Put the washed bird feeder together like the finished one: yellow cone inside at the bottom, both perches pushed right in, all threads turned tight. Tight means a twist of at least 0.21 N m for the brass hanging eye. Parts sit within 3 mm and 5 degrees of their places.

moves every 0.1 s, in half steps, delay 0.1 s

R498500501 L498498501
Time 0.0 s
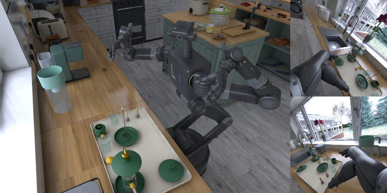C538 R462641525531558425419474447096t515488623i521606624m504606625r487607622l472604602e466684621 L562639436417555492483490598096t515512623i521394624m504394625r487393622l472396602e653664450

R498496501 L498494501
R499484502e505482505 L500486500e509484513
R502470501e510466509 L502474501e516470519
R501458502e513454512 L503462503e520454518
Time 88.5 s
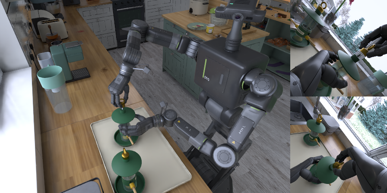C538 R471652432500600500437500423019t515529624i524562625m507563625r490543555l478541551e491602530 L471680431409507542542500591078t515499624i521406625m504406625r488406621l473405607e583689385

L483496508
hold
L504496499502500501500
L504498499
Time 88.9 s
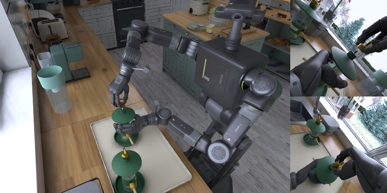C538 R471652432500600500437500423019t515529624i524562625m507563625r490543555l478541551e491602530 L466680434409507541542500591078t515499624i521406625m504406625r488406621l473405607e580688389

hold
L500498500t500493500i500505500m500505500r500506500l500504501
L498498501
L498498501i500505500m500505500
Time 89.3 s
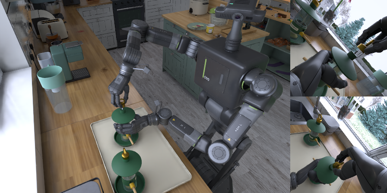C538 R471652432500600500437500423019t515529624i524562625m507563625r490543555l478541551e491602530 L466680434409507542542500591076t515498624i521407625m504407625r488407621l473406607e580688389

L498496501t500494500i500505500m500505500r499505500l500505501
Lt500495500i500505500m500505500r499505500l500508501
L500498500t500495500i500505500m500505500r500505500l500508501
Lt500496500i500505500m500505500r500505500l500504500
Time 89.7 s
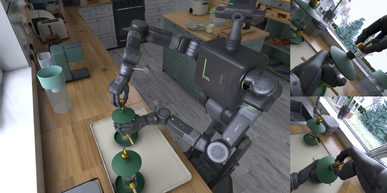C538 R471652432500600500437500423019t515529624i524562625m507563625r490543555l478541551e491602530 L465680434409507542542500591061t515490624i521414625m504414625r487415621l473413609e579688390

Lt500496500i500505500m500505500r500505500l500499500
Lt500496500i500505500m500505500r500505500
Lt500496500i500505500m500505500r500505500
Lt500496500i500505500m500505500r500505500
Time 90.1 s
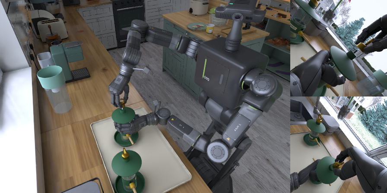C538 R471652432500600500437500423019t515529624i524562625m507563625r490543555l478541551e491602530 L465680434409507542542500591050t515485624i521420625m504420625r487421621l473415609e579688390

Lt500496500i500505500m500505500r500505500
Li500505500m500505500r500505500
Lt500497500i500505500m500505500r500505500
Lt500497500i501500500m500505500r500505500
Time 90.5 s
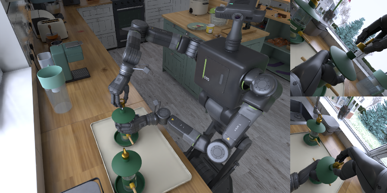C538 R471652432500600500437500423019t515529624i524562625m507563625r490543555l478541551e491602530 L465680434409507542542500591040t515481624i521426625m504426625r487427621l473415609e579688390

Lt500501500m500505500r500505500
Li500498500m500505500r500499500
Lm500505500r500499500
Lm500505500
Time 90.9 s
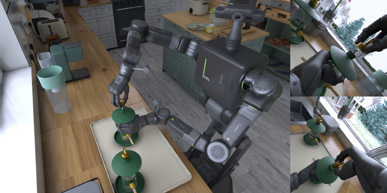C538 R471652432500600500437500423019t515529624i524562625m507563625r490543555l478541551e491602530 L465680434409507542542500591037t515481624i521426625m504432625r487430622l473415609e579688390

Lm500505500
Rt502513497 Lm500506500
Lm500501499
Lt500491499i500505499m500502498r500501500l500501500
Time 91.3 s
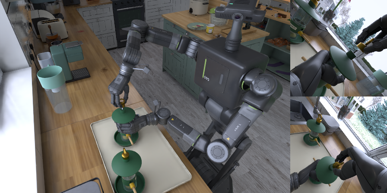C538 R471652432500600500437500423019t515529624i524562625m507563625r490543555l478541551e491602530 L465680434409507542542500591035t515482624i521426625m504437626r487429622l473415609e579688390

L504502501t501482497i500509499m500504498r500502499
L504506499t502477495i500512498m500506498r500503499l500502500
L502510499t501482496m500507497
L502510499t500484496i499512497m500510496l500503501
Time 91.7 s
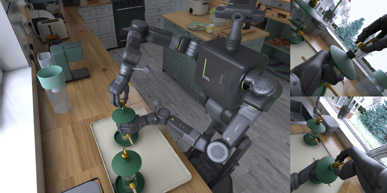C538 R471652432500600500437500423019t516529624i524562625m507563625r490543555l478541551e491602530 L465680435409506542542500591026t516474623i521429625m504438625r487430621l473416609e579688390

Lr500503500
Lm500509497
Ll500501500
hold
hold
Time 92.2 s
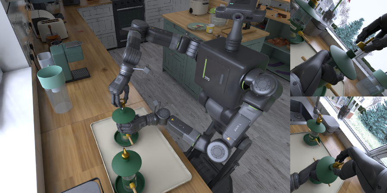C538 R471652432500600500437500423019t516529624i524562625m507563625r490543555l478541551e491602530 L465680434409506542542501591023t517474623i521431624m504439625r487431621l473417609e579688390

R502500499
R503504497501500498500
R503506497
R502506499 L505510497t498485497i500509499r500503499
R502506499498500499500
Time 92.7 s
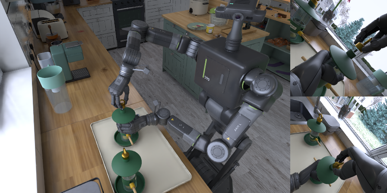C538 R471653431501600500437500423019t516529624i524562625m507563625r490543555l478541551e490603529 L465680434409506542542501591023t517474623i521431624m504439625r487431621l473417609e579688390

R502506499
R502508499
R502508501
R502506501
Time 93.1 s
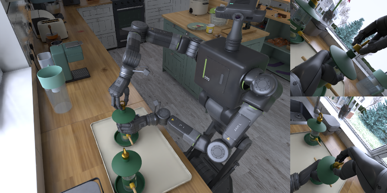C538 R471655431501600499437500423019t516529624i524562625m507563625r490543555l478541551e490604530 L465680434409506542542501591024t517474623i521431625m504439625r487432621l473417609e579688390

hold
Lt497484496i499510498r500502500l501501500
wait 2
R502498499500516500500
R502498499500534500500t500513496m499494498
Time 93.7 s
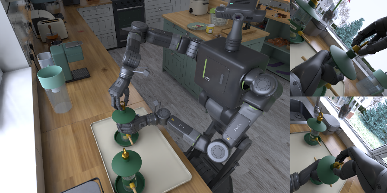C538 R471656431501600499436500423019t516529624i524563625m507563625r490543555l478541551e490604530 L465680434409506542542501591024t516474623i521431624m504439625r487432621l473417609e579688390

R502498499502554501500
R502498499502574501500
R502498499500590500500e504466429
R502500501500604500500
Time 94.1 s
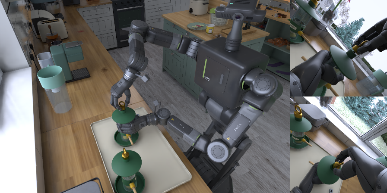C538 R471656431501600499409500458019t515529624i524563625m506563625r490543555l478541551e490601523 L465680434409506542542501591024t516474623i521431624m504439625r487432621l473417609e579688390

R502498501500610500500
R502498501502612501500
R502500501502610501500e523486398
R501500502502608501500e537470400
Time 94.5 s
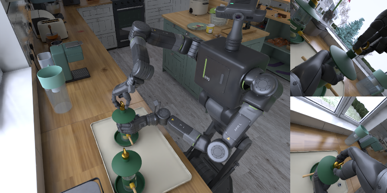C538 R471656431500600498406500535019t515529624i524562625m506563625r490543555l478541551e492597504 L465680434409506542542500591024t516474623i521431624m504439625r487432621l473417609e579688390

R501498502500608500500t502514496m500493497
R501498502500610500500e524514417 Lt496485496r501503499l500501500
R503500503500608500500e524520426 L502510499
R503498503500606500500e527516429
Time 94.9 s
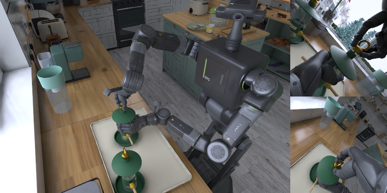C538 R471656431499600499459500591019t515529624i524562625m506563625r490543555l478541551e499595485 L465680434409506542542500591024t516474623i521431624m504440625r488432621l473417609e579688390

R504498501500588500500t502516495i499493497e528510441
R504498501500568500500t502518494i499492497m499492497e527504451
R503498503500538500500t502519494
hold
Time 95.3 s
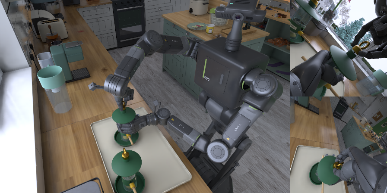C538 R471656431498600501516500599018t516529624i524562625m506563625r490543555l478541551e505597473 L465680434409506542542500591023t515474622i521432624m504440624r488432621l473418609e579688390

R501498502t501519494
hold
hold
R502498501498488499500t501510498i499496499m500496499 Lt499474493i499514497m501509497r500503499l499501500
R501498502498476499500t501500500i500499500m500499500 Lt500470490i499517495m501511495r500504499
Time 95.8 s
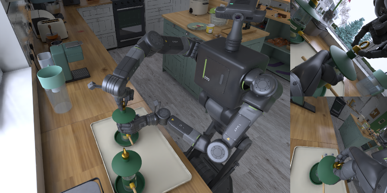C538 R471656431499600501518500598018t516529624i524562625m505562625r490543555l478541551e505597472 L465680434409506542542500591023t515474622i521432624m504440624r488432621l473418609e579688390

R501498502500450500500t500499500i500501500m500501500e496476524 Lt500469490l500502500
R502498501500424500500t499499500i500501500m500502500 Ll500503500
R502500501496408499500t499499500i500502500m500503500 Lt499471491r500505499
R502498501494398498500t499498500i500502500m500503500
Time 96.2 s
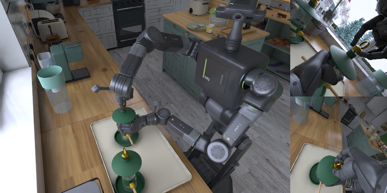C538 R471656432499600500485500599022t517527624i524564625m505563625r490543555l478541551e505592476 L465680434409506542542500591021t516473622i521433624m504440624r488432621l473419609e579688390

R502498501495396497500t500497500i500503500m500503500e481468578
R502498501497396495500t500498500i500503500m500503500r500499501l500499501e473486586
R499498502497396495500t499499500i500503500r500499502l501498503 Lt499470490i500515496l500503500
R500496500497396495500m501502500r500498506l501498505
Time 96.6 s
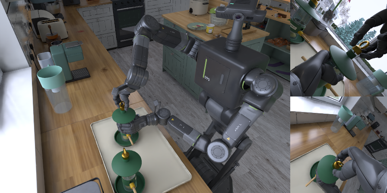C538 R471656431503600497422504563028t516524624i524567625m505567625r490543556l478541551e501586492 L465680434409506542542500591022t516473622i521433624m504440624r488433621l473419609e579688390

R502498501500396494500r500499504
R502498501500394494500r500497504
R502498501501394496500r500498504l500501503
R501498498501398498500l500500504e486528575
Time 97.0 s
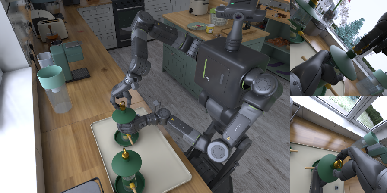C538 R471656432508600501401508491030t515524624i524569625m506569625r490541561l479539555e496587511 L465681434409506542542500591021t516473622i521433624m504440624r488433621l473420609e579688390

R501500498500416500500
R502498499498436499500r500500502
R502498501500464500500r500501501
R500498500500488500500r500501501
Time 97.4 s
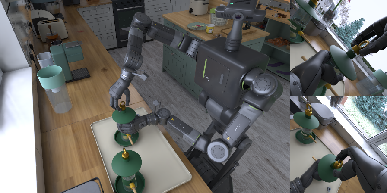C538 R471656432507600506424509435030t515524624i524569625m506569625r490539565l478539559e493593523 L465681434409506542542500591021t516473622i521433624m504440624r488433621l473420609e579688390

Rr500501501
hold
hold
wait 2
R502500499
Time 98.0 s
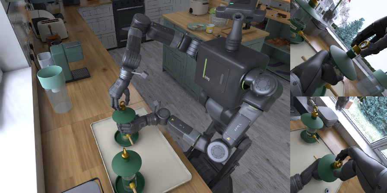C538 R471656432506600506428509431030t515524624i524569625m506569625r490540566l479539559e493593524 L465681434409506542542500591021t516473622i521433624m504440624r488433621l473420609e579688390

hold
R502500499
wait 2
R501498498500504500500t500505500i499495500m500495500
R501498496500508500500
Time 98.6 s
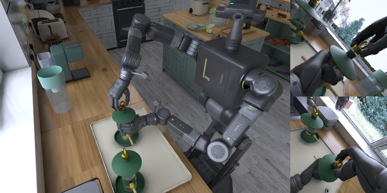C538 R471656432506600506428509431030t515524624i524569625m506569625r490540566l479539559e493594524 L465681434409506542542500591021t516473622i521433624m504440624r488433621l473420609e579688390

R503498497500508500500t500505500i500495500
R502498499500508500500t500505500i500495500m500495500
R502498499500512500500t500503499i500498499m500499499
R502498499500516500500t501510497i499495498m500495498r500500498l500500499
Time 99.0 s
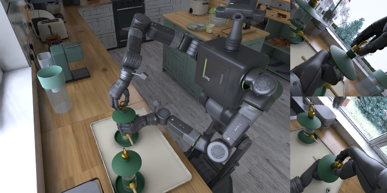C538 R471656431507600505423509436021t515528625i524564626m506564626r490540566l479539559e493593523 L465681434409506542542500591021t516473622i521433624m504440624r488433621l473420609e579688390

R502498499500524500500t502518494i498492497m500492496r500500497l501500497
R502498501500536500500t503520493i498491497m499491496
R502498501502554501500t504519494i499491497m499490496r500500497e510474461
R502498501502574501500r500500497l501500498
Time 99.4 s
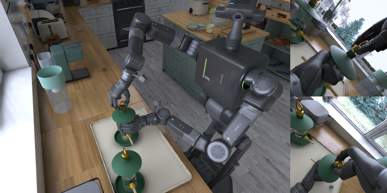C538 R471656431508600503412509454019t514530624i523563625m506564625r490540563l479539557e494591520 L465681434409506542542500591021t516473622i521433624m504440624r488433621l473420609e579688390

R500498500502596501500t502512497i499493498m500493498l501500498
R502498501500614500500r500500497l500500498
R502498501500622500500l500500498e522490402
R502498501500622500500r500501497l500500498
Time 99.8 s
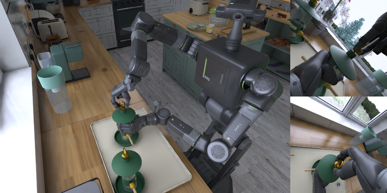C538 R471656431509600497403509524019t515529624i524563625m506564625r490540560l479539555e497586506 L465681434409506542542500591021t516473622i521433624m504440624r488433621l473420609e579688390

R504498501502620501500
R504498501502622501500t502514496r500501498l500501498 Lt499471491r500506498l501503500
R504498501500622500500t503515495m500492497
R504498501500622500500t503517495i499492498r499501498
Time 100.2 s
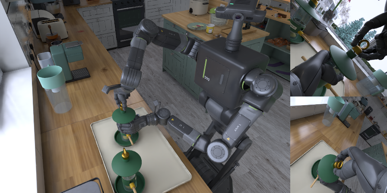C538 R471656431504600492458509590019t515529624i524563625m506564625r491541558l479540552e500589487 L465681434409506542542500591021t516473622i521433624m504440624r488433621l473420609e579688390

R504498501500620500500t503519494i499491497m500490496l500501499
R504498501500622500500r499501499e504538460
R504498501500622500500r500502499l500501499e506526470
R504498499500620500500
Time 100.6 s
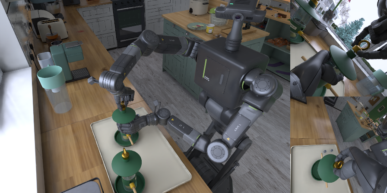C538 R471656431496600492543508590019t515530624i524563625m507564625r490542556l478541551e502598477 L465681434409506542542500591021t516473622i521433624m504441624r488433621l474420608e579688390

R502498499500620500500t502516495i498493498m499492497
R502498499498620499500t501513497i498494499m499494498
R502498501499622502500
R502498499499622502500e465486600
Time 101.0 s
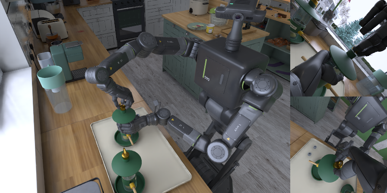C538 R471656431492600498596509525019t515529624i524563625m507564625r490543555l478541551e499602480 L465681434409506542542500591021t516473622i521433624m504440624r488433621l474420608e579688390

R502498499500624500500
R501498498498622499500t502515496m499493497
R501498498498622499500t502514496
R501498498498618499500t503515496
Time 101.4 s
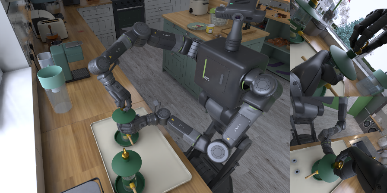C538 R471656431493600506580509441019t515529624i524563625m506564625r490543555l478541551e493597501 L465681434409506542542500591021t516473622i521433624m504440624r488433621l474420608e579688390

R501498498500600500500e515458570
R501498498499576502500t503517495i499493498m500492497e509476552
R501498498498542501500t503518494i499491497m500491496
Rt502516495i499492497m500492497
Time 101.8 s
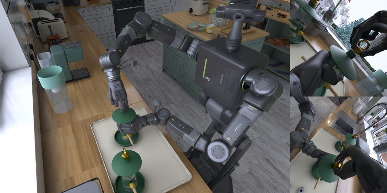C538 R471656431498600509528509405019t515530624i524563625m506564625r490543555l478541551e494590517 L465681434409506542542500591021t516473622i521433624m504440624r488433621l474420608e579688390

Rt502513496i499494498m500493498 Lt500471491i499514497m500510497l499502500
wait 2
Li499515496m501511495l500503500
Rt502510497i499496499m500495498
R502498499502490501500t500503499i500498499m500498499
R502498499502478501500t500499500i500501500m500501500
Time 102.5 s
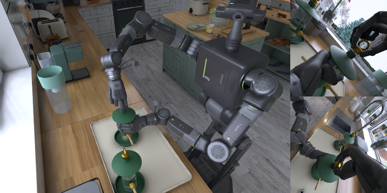C538 R471656431498600508526508404019t515529624i524563625m506564625r490543555l478541551e495589518 L465681434409506542542501591022t516473622i521433624m505441624r488433621l473421608e579688390

R502498499500452500500t500499500i500501500m500501500
R502498499500426500500t500499500i500502500m500502500
R502500501500404500500t499498500i500502500m500503500
R504500501500392500500t499497500i500503500m500504500
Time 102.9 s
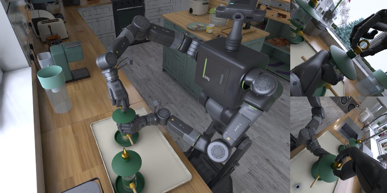C538 R471656431495600507556509417023t515527624i524565625m506565625r490543555l478541551e492595513 L465681434409506542542501591021t516473622i521433624m505441624r488433621l473421608e579688390

R504498499500388500500
R504498499502386501500t500498500i500502500r500498502l500499502
R504498501502384501500r500499504l500499503
R504498501502384501500i500501500r500498507l501498506
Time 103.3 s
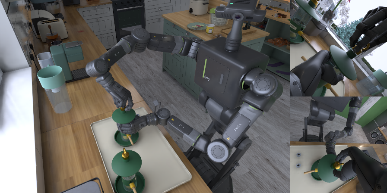C538 R471656431492600501598508482029t515524624i524568625m506569625r490543556l478541551e492604494 L465681434409506542542501591021t516473622i521433624m505441624r488433621l473421608e579688390

R504498501502392501500l501498505e538492419
R502498501501400502500r500499503l500500502e542468435
R499496502501398502500r500500502l500500502e538462456
R501496502501390502500r500500502
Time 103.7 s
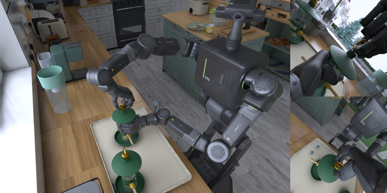C538 R471656431493600495582509556030t515524624i524569625m506569625r490541562l478539557e500603478 L465681434409506542542501591021t516473622i521433624m505441624r488433621l473421608e579688390

R499498502500386500500
R499498502500386500500r500500502l501500502e512452516
R499498502500384500500
R499498502500384500500
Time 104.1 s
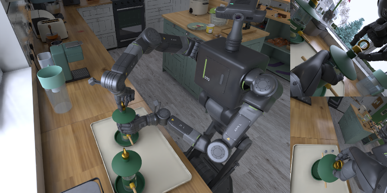C538 R471656431498600491517509598030t515524624i524569625m506569625r490541564l478539558e503594477 L465681434409506542542501591021t516473622i521433624m505441624r488433621l473421608e579688390

R500498500500386500500r500499501e488468559
R500498500500386500500
R502498499500386500500e470496581 Lt498472491i499514497m500510496
R502498499500384500500
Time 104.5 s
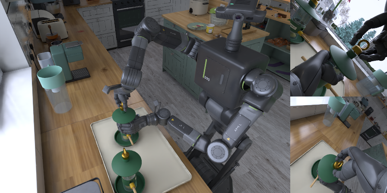C538 R471656431505600493438509578030t515524624i524569625m506569625r490540566l479539559e502586489 L465681434409506542542501591021t516473622i521433624m505441624r488433621l473421608e579688390

R500498500500386500500
R500498500500386500500
R502498499500386500500
R502498499500386500500
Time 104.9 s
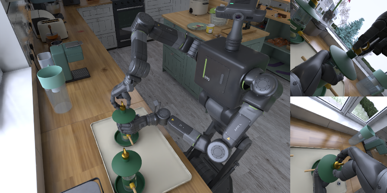C538 R471656431509600500401509506030t515524624i524569625m506569625r490540566l479539559e496587507 L465681434409506542542501591022t516473622i521432624m505441624r488433621l473421608e579688390

R502498501500400500500
R502500501498420499500e492526554
R502500499498448499500
R500498500500478500500
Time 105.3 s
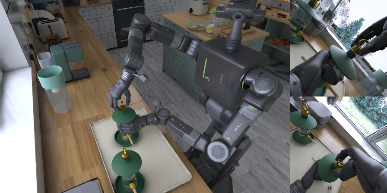C538 R471656431507600506421509439030t515524624i524569625m506569625r490540566l479539559e493593522 L465681434409506542542501591022t516473622i521432624m505441624r488433621l473421608e579688390

hold
hold
Rt500501500i500499500m500499500
R502498499500504500500t500505500i500495500m500495500
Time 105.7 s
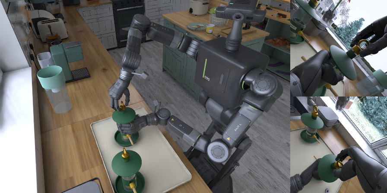C538 R471656431506600506428509431030t515524624i524569625m506569625r490540566l479539559e493594524 L465681434409506542542501591022t516473622i521432624m505441624r488433621l473421608e579688390

R502498499500508500500
R502498499500510500500t500505500i500495500m500495500
R502500499500510500500t500502500m500500499
R502500501500512500500t501507498i499496499m500496498r500500499
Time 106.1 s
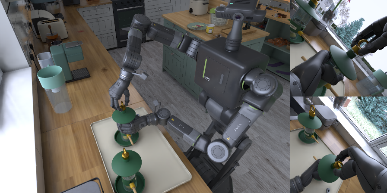C538 R471656431507600505424509435022t515528625i524565626m506565626r490540566l479539559e493594523 L465681434409506542542501591022t516473622i521432624m505441624r488433621l473421608e579688390

R502498501500514500500t502514496i499493498m500493497r500500497l500500498
R502498501500524500500t502516495i498492497m500491497
R502498501500536500500t501512497i499494498m500493498r500500497l501500497
R502498501502556501500t501512497i498493498r500500497
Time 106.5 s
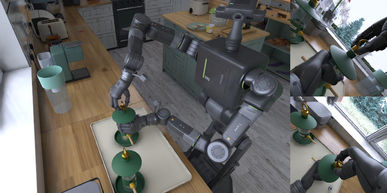C538 R471656431508600504416509447019t515530624i524564625m506564625r490540564l479539558e493593521 L465681434409506542542501591022t516473622i521432624m505441624r488433621l473421608e579688390

R502498501502574501500r500500497l501501498
R502498501502596501500r500500497l500500498e516472426
R502498501500614500500
R502498501500620500500i499493498r500500497l500500498
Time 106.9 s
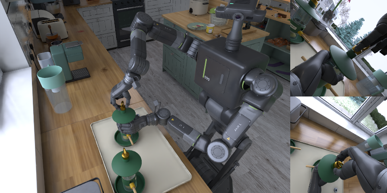C538 R471656431509600500400509502020t515530624i524564625m506564625r490540560l479540555e495588511 L465681434409506542542501591022t516473622i521432624m505441624r488433621l473421608e579688390

R502498501500622500500
R503498503500622500500e517514411
R504498501500622500500t502514496i499493498m500493498r500501498l500501498
R504498501500622500500t502516495i499492497m499492497
